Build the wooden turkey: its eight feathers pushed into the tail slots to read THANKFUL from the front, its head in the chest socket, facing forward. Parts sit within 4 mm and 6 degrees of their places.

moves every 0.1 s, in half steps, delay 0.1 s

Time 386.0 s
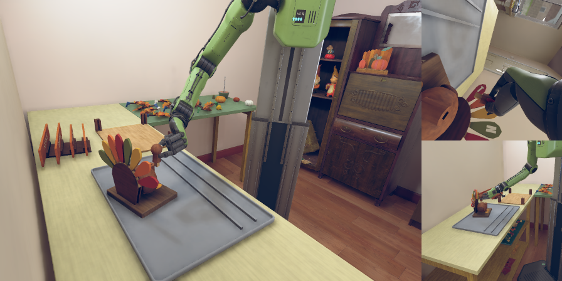C522 R463579423432532434570500428006t515533624i515561625m507545563r490543556e498524533

B500500475
R502500497
R502500497
R502500497
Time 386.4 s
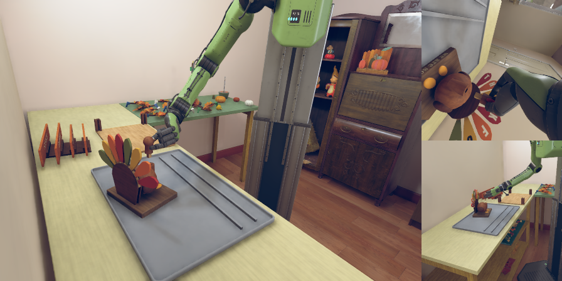C522 R458579431428532438565500424006t515533624i515561625m507545563r490543556e499524537

hold
hold
hold
R502514501499502502500
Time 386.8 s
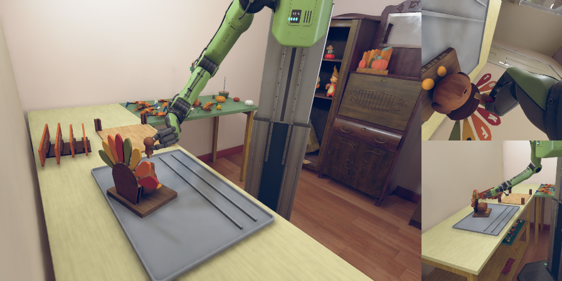C522 R459579431428532438565500424006t515533624i515561625m507545563r490543556e499524537

R502526501496502502500
R502522501496502502500
hold
hold
